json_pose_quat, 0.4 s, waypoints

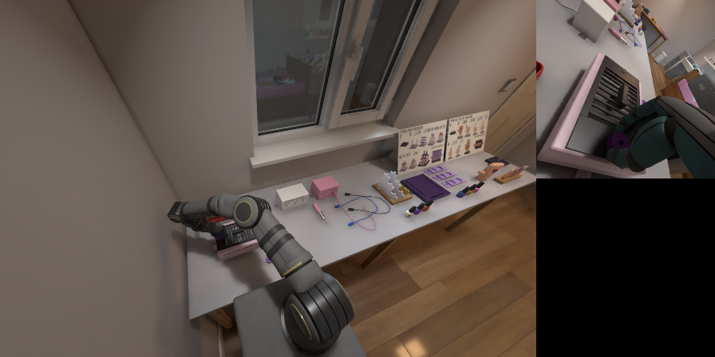R 453 206 91, 1 0 -100, -39 -92 0, 19, tips 12 22 105, 20 53 105, 5 55 105. Base. Camera 18 132 819, 68 -24 -70, -33 -94 0
{"arm": {"position": [0.453, 0.206, 0.091], "rotation": [0.001, -0.980, 0.198, -0.005], "gripper": 0.019, "thumb": [0.012, 0.022, 0.105], "index": [0.020, 0.053, 0.105], "middle": [0.005, 0.055, 0.105]}, "base": [0.000, 0.000, 0.000]}

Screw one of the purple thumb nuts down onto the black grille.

{"arm": {"position": [0.453, 0.207, 0.091], "rotation": [0.003, -0.733, 0.680, -0.003], "gripper": 0.005, "thumb": [0.014, 0.041, 0.098], "index": [0.018, 0.043, 0.103], "middle": [0.004, 0.046, 0.102]}}
